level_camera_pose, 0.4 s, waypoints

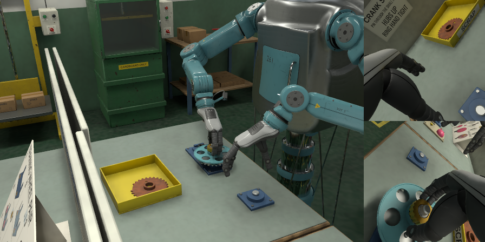R 92 549 1042, -1 100 1, 19 1 -98, 52, tips 15 13 124, 21 80 125, 4 81 125. L 162 483 794, 0 100 -1, 99 0 14, 96, tips 15 12 123, 21 -103 125, 4 -106 126. Base. Camera 624, -1 39 92, 100 3 0
R523637511499600501519501402052t500500500i500500500m500500500 L540621448500600499599500514096t500500500i500500500m500500500 B500500500

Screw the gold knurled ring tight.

R523637510499600500582500443052 Li500497499
